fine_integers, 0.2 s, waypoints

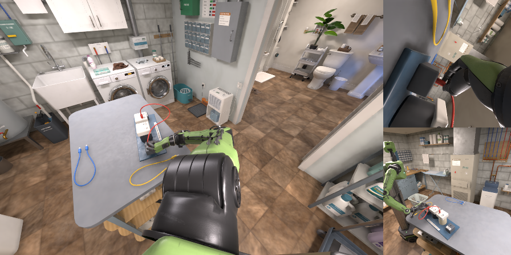R 426 -495 90, 97 -19 -11, 20 98 5, 2, tips 13 37 123, 23 57 125, 6 51 126, -10 42 56. Base. Head -77 44. Camera 61 -76 693, 16 -70 -69, -98 -22 0
42573,-49534,8961,2054,16695,-1109,211,1309,3654,12349,2317,5675,12543,611,5055,12550,-988,4245,5564,0,0,0,-13521,7678

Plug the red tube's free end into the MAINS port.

42483,-49784,8577,2123,16760,-1208,0,1760,5553,11449,2168,4974,12144,561,4705,12000,-988,4154,6063,-5,0,-3,-13518,7679
